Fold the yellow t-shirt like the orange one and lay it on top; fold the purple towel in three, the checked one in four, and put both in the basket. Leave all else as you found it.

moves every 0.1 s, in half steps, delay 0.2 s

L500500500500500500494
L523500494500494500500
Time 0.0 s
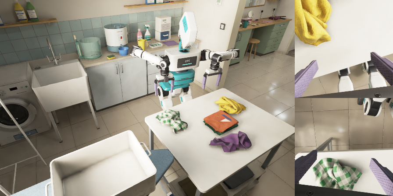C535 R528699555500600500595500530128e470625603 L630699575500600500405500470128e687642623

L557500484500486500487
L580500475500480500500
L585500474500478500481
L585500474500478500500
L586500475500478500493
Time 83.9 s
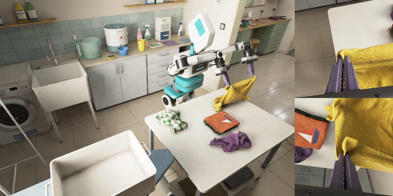C535 R654678543543585470574486566003e556622533 L714675572519583447408495460003e722644675

R521532459488508502500 L525538458499496496500
R522532458490508503500 L525538458499496496500
R522534458488506505500 L528540459499496496500
R524534460488506505500 L526540460499498496500
R520538462 L522542461
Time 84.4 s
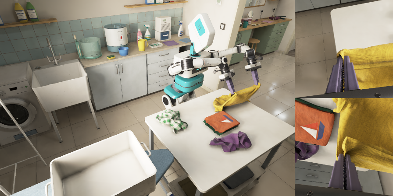C535 R661688530537583459579495561003e565625533 L721687560523583449410499457003e724646666

R519542463 L520544462e500508472
R519544463e515520493 L520546465e498508473
R519544466 L519544466
R519544466 L519546466
R517546465 L520546465
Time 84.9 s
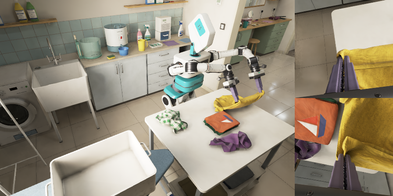C535 R666699520534582454581500559003e572630532 L727699549525582449410500457003e724649658

R519546463 L520544465499498498500
R517546465 L519544466
R517546467 L518544469
R515544472 L517544470
R514544470 L515546472
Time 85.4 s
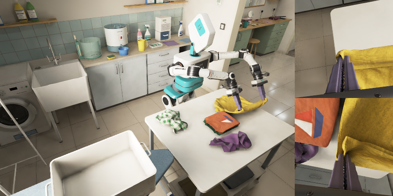C535 R671711511534582454581500559003e577638530 L732710540525582448410500456003e723654649

R514544470 L517546473
R514546470 L515544472
R515546472 L515544472
R514546473 L515548474
R512544477 L515544477
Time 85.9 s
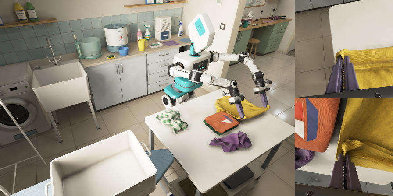C535 R676724502534582454581500559003e581647528 L737724531525582448410500456003e722660641

R507526486 L510526487
R502508496
L500498500
L500500500
hold
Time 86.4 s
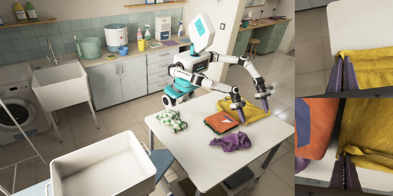C535 R678733498534582454581500559003e584653528 L739733527525582448410500456003e720664635

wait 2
R500498500500502500514 L500498500500500500514
R500496500500502500532 L500496500500500500531
R500494500 L500494500
R499492498498500501534 L500490500500500500529
R500470500 L500470500
R501448502500500500512 L500448500
